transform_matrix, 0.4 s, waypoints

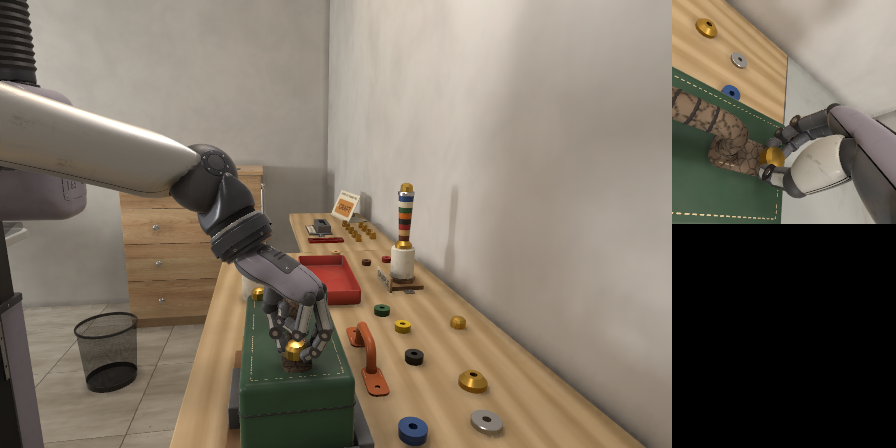R 482 -377 945, -1 0 -100, 90 -44 -1, 16, tips 14 25 104, 21 53 106, 5 54 105, -9 36 47. Base. Camera 454 -783 1168, 17 96 -21, 99 -17 2
matrix: 0.438 0.899 -0.005 0.482 0.899 -0.438 0.001 -0.377 -0.001 -0.005 -1.000 0.945; gripper: 0.016; thumb: 0.014 0.025 0.104; index: 0.021 0.053 0.106; middle: 0.005 0.054 0.105; ring: -0.009 0.036 0.047
base: 0.000 0.000 0.000

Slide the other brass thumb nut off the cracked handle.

matrix: 0.405 0.914 -0.002 0.482 0.914 -0.405 0.003 -0.378 0.002 -0.003 -1.000 0.951; gripper: 0.000; thumb: 0.013 0.043 0.098; index: 0.019 0.043 0.103; middle: 0.005 0.045 0.102
